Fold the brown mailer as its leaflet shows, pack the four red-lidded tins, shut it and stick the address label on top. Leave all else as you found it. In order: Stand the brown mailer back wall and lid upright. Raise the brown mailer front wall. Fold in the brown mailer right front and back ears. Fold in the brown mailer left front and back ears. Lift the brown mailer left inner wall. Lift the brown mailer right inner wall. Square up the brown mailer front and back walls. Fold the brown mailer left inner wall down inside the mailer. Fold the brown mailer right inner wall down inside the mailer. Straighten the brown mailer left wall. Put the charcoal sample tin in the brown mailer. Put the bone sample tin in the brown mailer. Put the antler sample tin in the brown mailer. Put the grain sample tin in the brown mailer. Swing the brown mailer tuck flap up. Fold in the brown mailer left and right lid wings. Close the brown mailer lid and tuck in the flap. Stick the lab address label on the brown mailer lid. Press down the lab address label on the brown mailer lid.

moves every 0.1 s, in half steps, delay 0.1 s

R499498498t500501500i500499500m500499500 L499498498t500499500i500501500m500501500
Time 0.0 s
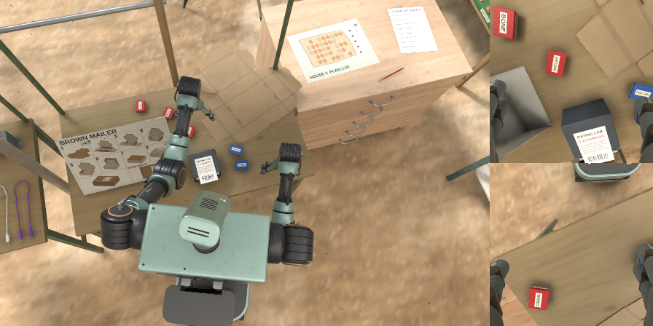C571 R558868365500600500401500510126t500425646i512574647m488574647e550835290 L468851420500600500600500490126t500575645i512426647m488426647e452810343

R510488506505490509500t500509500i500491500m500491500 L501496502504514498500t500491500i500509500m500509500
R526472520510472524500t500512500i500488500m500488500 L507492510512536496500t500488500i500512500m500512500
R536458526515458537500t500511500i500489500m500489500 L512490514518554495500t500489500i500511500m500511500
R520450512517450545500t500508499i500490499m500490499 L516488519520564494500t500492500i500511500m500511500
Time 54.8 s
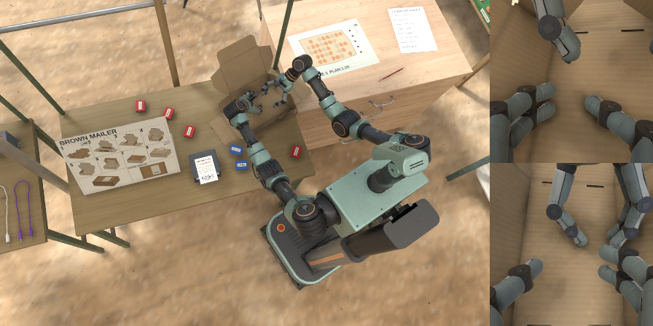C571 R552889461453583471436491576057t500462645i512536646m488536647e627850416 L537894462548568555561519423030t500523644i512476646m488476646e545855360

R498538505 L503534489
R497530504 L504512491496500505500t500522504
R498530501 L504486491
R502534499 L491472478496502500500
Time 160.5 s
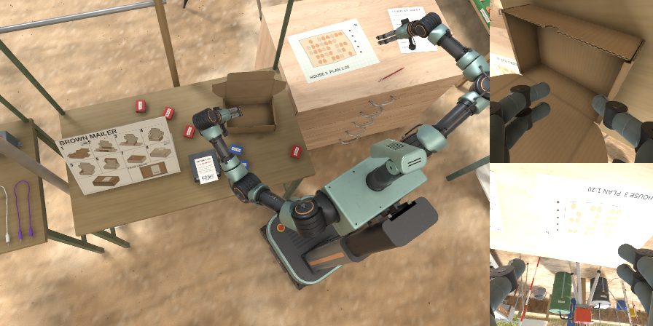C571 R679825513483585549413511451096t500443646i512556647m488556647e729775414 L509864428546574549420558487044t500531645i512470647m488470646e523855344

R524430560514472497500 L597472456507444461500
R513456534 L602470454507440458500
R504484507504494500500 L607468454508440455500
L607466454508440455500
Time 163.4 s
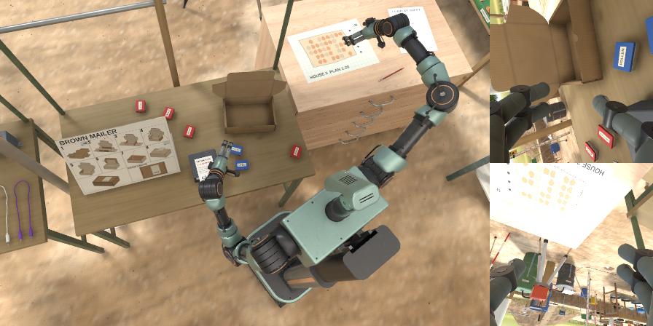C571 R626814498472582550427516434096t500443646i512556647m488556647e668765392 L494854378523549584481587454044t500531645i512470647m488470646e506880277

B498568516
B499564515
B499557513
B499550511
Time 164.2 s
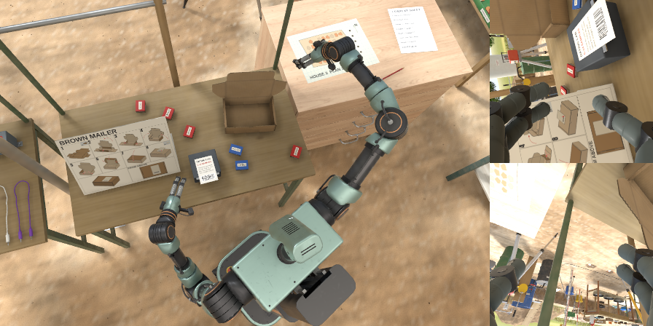C571 R579814473469582549431516429096t500443646i512556647m488556647e632765373 L455854344518549585484587453044t500531645i512470647m488470646e477880248

L505498502 B501503505
B502499512
B505498524
B508499536
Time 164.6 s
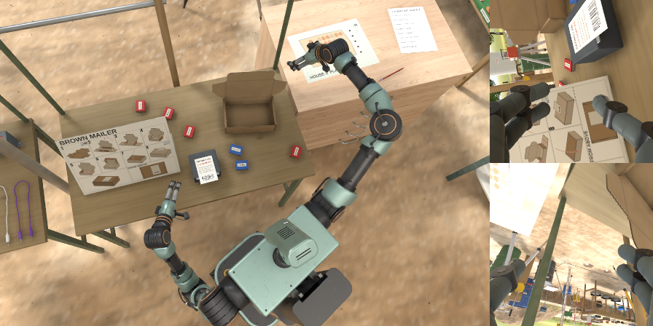C571 R572814472467582548433516427096t500443646i512556647m488556647e626765374 L452853341515549586485587452044t500531645i512470647m488470646e476880244

B511500546
B513500557
B514499564
B516499572
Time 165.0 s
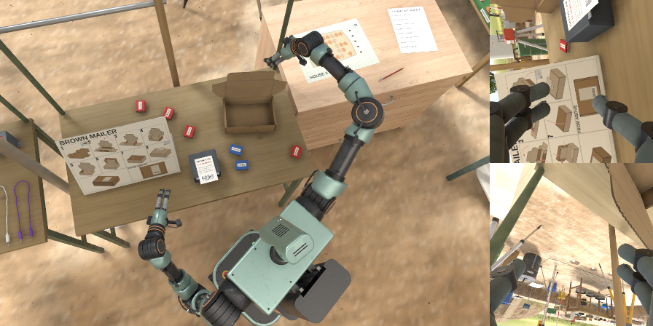C571 R545814476462582543442516420096t500443646i512556647m488556647e611764384 L441854332505549587491587451044t500531645i512470647m488470646e475880238

B517498576
R503496496500500500500 B518498583
B518499584
B519499584
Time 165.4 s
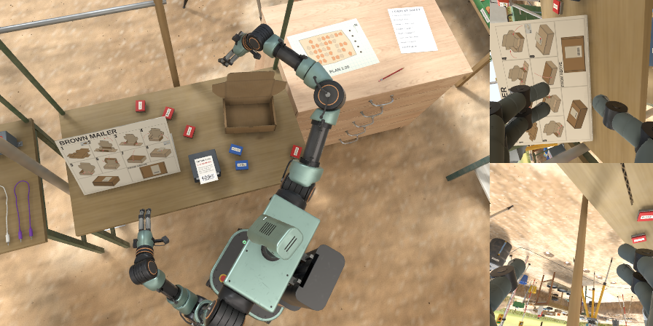C571 R496814475454582534461515409096t500443646i512556647m488556647e580764399 L425853311486549586502587450044t500531645i512470647m488470646e479880228

R501496493 B518499581
B517499579
B516499573
B515499568
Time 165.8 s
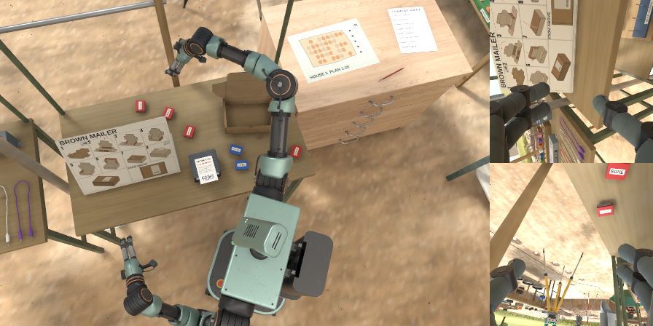C571 R442814461447582522483516403096t500443646i512556647m488556647e542764407 L412854285467549580513587452044t500531645i512470647m488470646e484880217

B513499560
B511499552
B509499540
B507499531
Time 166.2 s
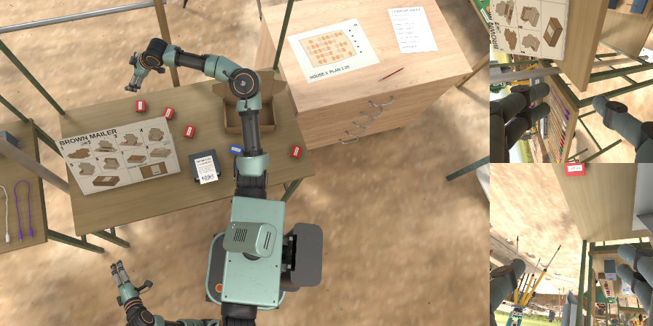C571 R406814443444582513500516401096t500443646i512556647m488556647e514764407 L407854265453549573522587455044t500531645i512470647m488470646e490880210

B504499518
hold
hold
hold
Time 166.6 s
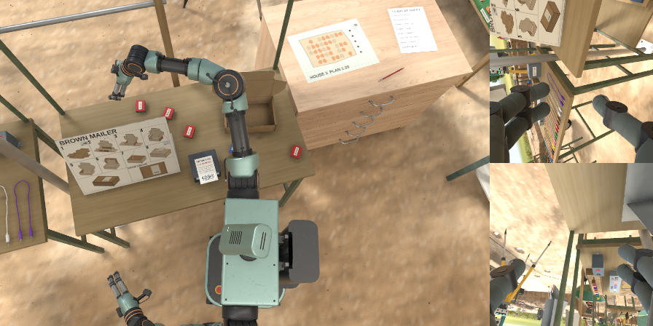C571 R394814435443582509506516401096t500443646i512556647m488556647e504765406 L406854257449549570524587457044t500531645i512470647m488470646e492880208

hold
hold
hold
R504498500
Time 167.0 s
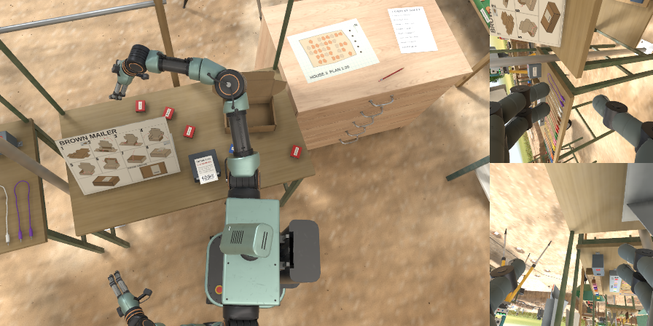C571 R395814435443582509506516401096t500443646i512556647m488556647e504765406 L406854258449549570524587457044t500531645i512470647m488470646e492880208

R508496507
R514494518501502502500
R520494530502502504500
R527496543504504503500
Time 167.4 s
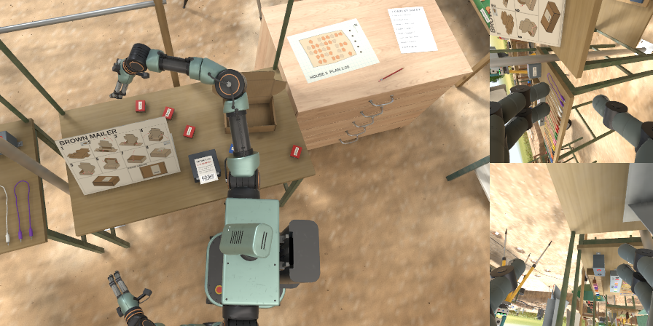C571 R396814437443582510506516401096t500443646i512556647m488556647e505766407 L406854258449549570524587457044t500531645i512470647m488470646e492880208

R531500556504504503500
R538506564504506503500
R542514568504506503500
R546524571503508501500
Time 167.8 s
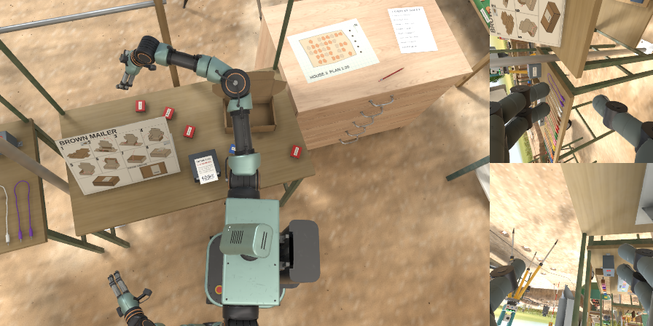C571 R402815450441580513502518402096t500443646i512556647m488556647e511777413 L406854258449549570524587457044t500531645i512470647m488470646e492880208

R546536571503508501500
R545548565500508500500
R542564559498508496500
R535574550496508493500e494580510
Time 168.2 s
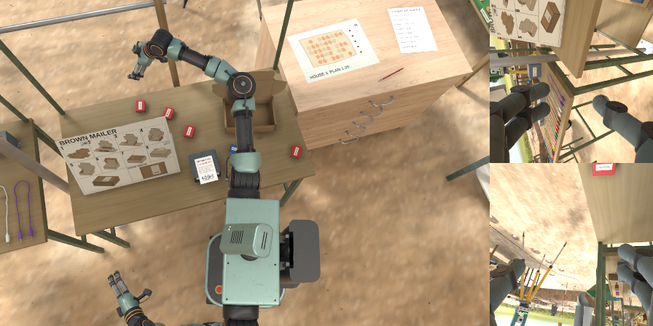C571 R410822463442579517498519402096t500443646i512556647m488556647e513790416 L406854258449549570524587457044t500531645i512470647m488470646e492880208

R525582535496506493500e481580503
R516590519494504492500
R506596503493502490500
R495592491490500489500
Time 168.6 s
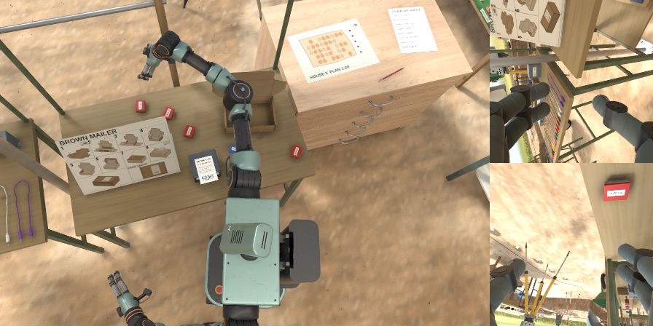C571 R415839472446583515495515401096t500443646i512556647m488556647e511806417 L406854258449549570524587457044t500531645i512470647m488470646e492881208

R484590477489496488500
R477584465491494487500
R472574456491494487500
R470564450492494488500
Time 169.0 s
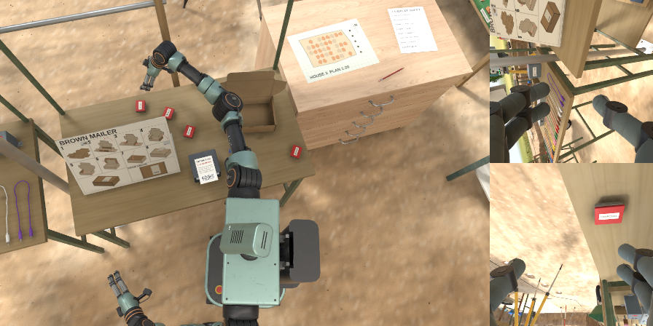C571 R412858468453588508498508400096t500443646i512556647m488556647e501822414 L406854258449550570524587456044t500531645i512470647m488470646e492881208

R467552450493492490500
R471540452494492489500
R473530457495492491500
R479522464496494493500
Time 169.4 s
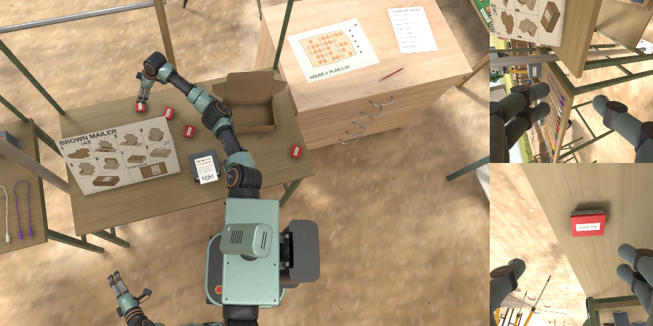C571 R406870459460591501503502400096t500443646i512556647m488556647e491830408 L406854258449549570524587457044t500531645i512470647m488470646e492881208

R486512473498496496500
R493506483
hold
hold
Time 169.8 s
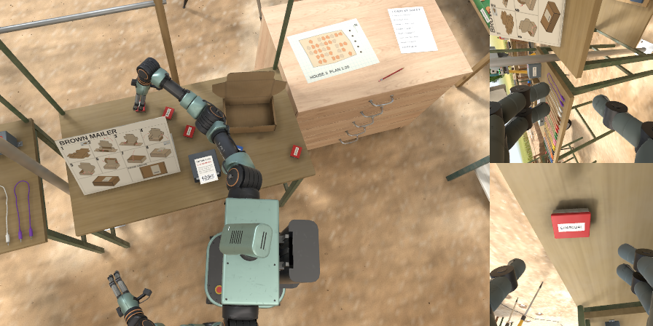C571 R402874453463593498507500400096t500443646i512556647m488556647e486832406 L406854258449549570524587457044t500531645i512470647m488470646e492881208

hold
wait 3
R501496497
hold
hold
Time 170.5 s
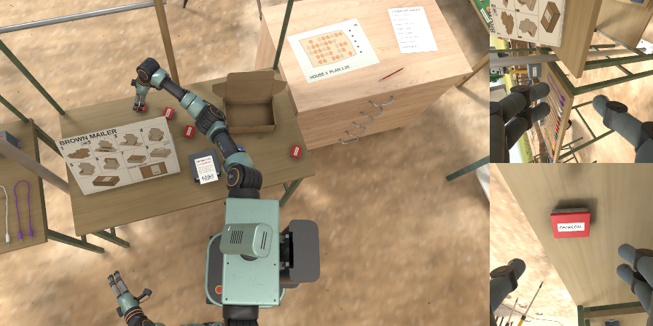C571 R402874453463593498507500400096t500443646i512556647m488556647e486832406 L406854258449549570524587457044t500531645i512470647m488470646e492881208

hold
R501516497t500506500i500497500m500495500
R501534497t500513500i500490500m500488500
R501546497i500490500
R501544497i500490500m500488500
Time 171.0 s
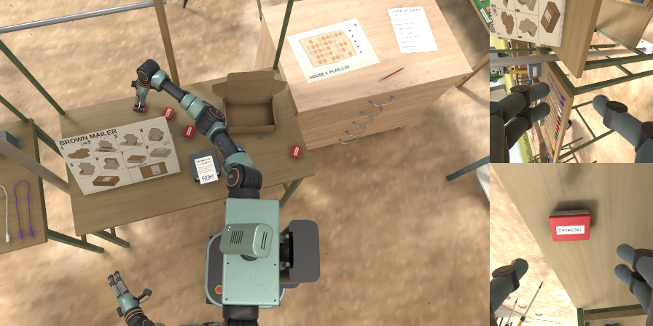C571 R402879453463593498507500400082t500451646i512550647m488549647e485834404 L406854258449549570524587457044t500531645i512470647m488470646e492881208

R501544497t500504500i500489500m500488500
R503542496500500500500t500503500i500489500m500488500
R504536498t500505500i500489500m500495500
R503528496t500507500i500495500m500496500
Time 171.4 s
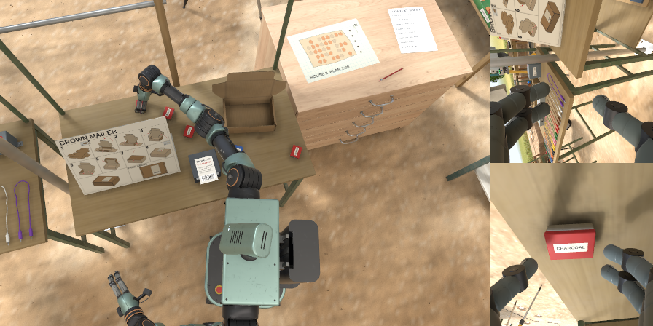C571 R401888453463593497507500400063t500457646i512538647m488535647e484837403 L406854258449549570524587457044t500531645i512470647m488470646e492881208

R501524497t500502499i500498499
R501522497t500511498i500491498m500489498
R502512499t500520495i500483496m500482496
R504500498t500521495i500483496m500481495
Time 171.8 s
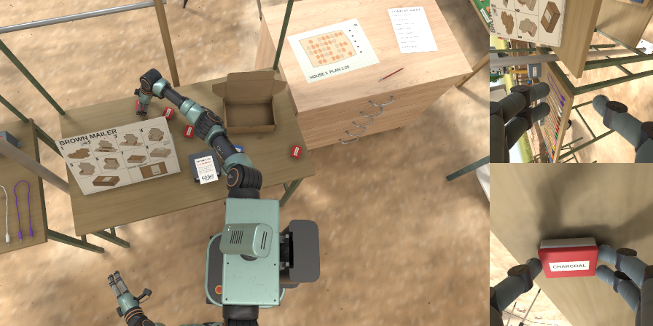C571 R401894453463593498507500400054t500462645i512533646m488533647e483838402 L406854258449549570524587457044t500531645i512470647m488470646e492881208

R504482498t500520496i500485497m500482496
R502462499t500517497i500487498m500484497
R502434499t500515498i500489498m500486498
R502414495t500514498i500490498m500487498
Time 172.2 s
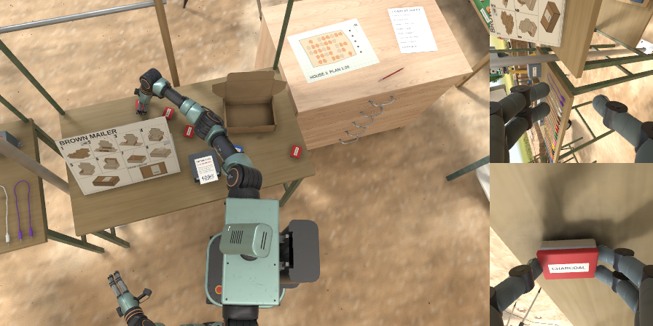C571 R401891453463593498507500400051t500463645i512531646m488531646e484837402 L406854258449550570524587456044t500531645i512470647m488470646e492881208

R495402482504500503500t500513498i500491498m500489498
R488398468507500505500t500512498i500492499
R480404452511500508500t500511498m500490498
R472402438515498512500i500493499
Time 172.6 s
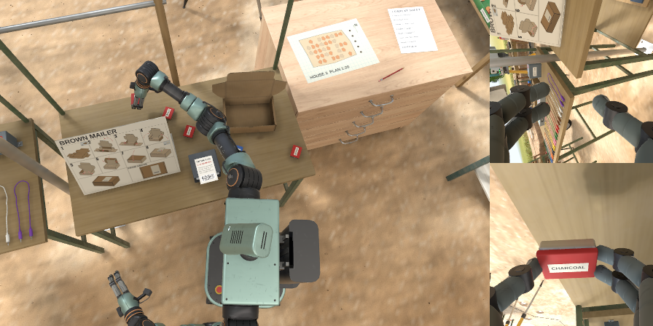C571 R400873450461592500506503400052t500462645i512531646m488531647e487834405 L406854258449549570524587457044t500531645i512470647m488470646e492881208

R470406430518498513500
R470406430517498511500t500511499
R468406429517498511500
R467406432517498511500
